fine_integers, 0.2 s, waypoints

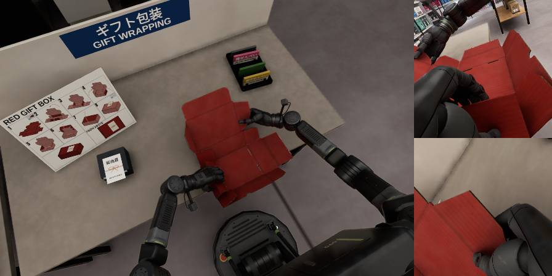R 594 -119 877, 8 100 -5, 89 -9 -44, 0, tips 15 42 123, 22 56 124, 5 51 124, -12 48 120, -27 52 109. L 394 104 827, -24 -35 -91, -21 93 -30, 42, tips 16 -19 124, 21 -75 125, 4 -78 125, -12 -83 121, -26 -84 108. Base. Camera 233 237 1818, 34 -18 -92, -44 -90 1
59426,-11912,87747,-14736,-8416,-9137,0,1480,4167,12315,2152,5644,12405,458,5099,12388,-1182,4818,12038,-2701,5208,10916,39402,10444,82747,2394,-28118,4841,4211,1649,-1945,12403,2079,-7478,12539,420,-7834,12511,-1227,-8284,12137,-2574,-8379,10838,0,0,0

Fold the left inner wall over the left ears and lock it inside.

59388,-11926,87833,-14739,-8422,-9157,0,732,6450,11125,2107,4846,12104,491,3613,11483,-1182,4617,11938,-2708,5201,10917,39151,10729,84370,1133,-29333,6540,4644,1548,-1707,12403,2079,-7778,12539,421,-7849,12535,-1228,-8020,12136,-2681,-8193,10942,-13,13,-5
